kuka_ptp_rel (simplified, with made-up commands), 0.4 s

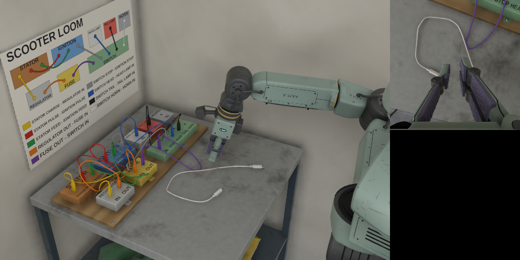R joints 79 108 -78 109 -73 81 4, 705 -141 103, 25 8 -97, 48 -88 5, 18. Torso joints 578. Base. Camera 67 708 892, 53 -64 -56, -77 -64 -1

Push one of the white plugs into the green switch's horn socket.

PTP_REL {A1 2.11, A2 0.27, A3 -4.77, A4 -7.50, A5 1.31, A6 10.89, A7 -15.99}
